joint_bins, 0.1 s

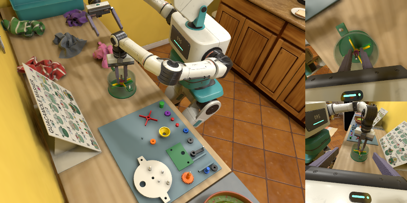R joints 124 57 -122 74 -8 89 -86, 464 -215 242, -16 89 -43, 98 17 0, 128. L joints 105 11 -94 80 -75 92 -29, 473 7 69, 0 0 -100, 99 -14 0, 28. Torso joints 292. Base. Camera 696 851 893, -29 -59 -75, -92 39 6

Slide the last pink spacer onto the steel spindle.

128 128 128 128 128 128 128 255 128 128 128 128 128 128 128 64 128 128 128 128
